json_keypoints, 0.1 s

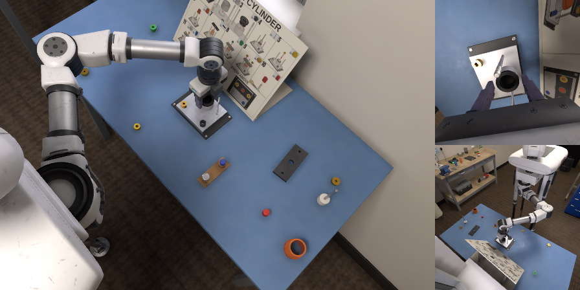R 723 83 67, 0 -1 -100, 100 -1 0, 58. Base. Camera 304 -289 1021, 32 23 -92, 72 -69 8
{"arm": {"points": [722.8, 83.8, 186.6, 684.3, 83.5, 66.4, 762.1, 82.7, 66.7]}, "base": [0.0, 0.0, 0.000]}

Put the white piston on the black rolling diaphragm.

{"arm": {"points": [725.3, 63.7, 206.6, 686.9, 63.3, 86.5, 764.7, 62.6, 86.8]}}
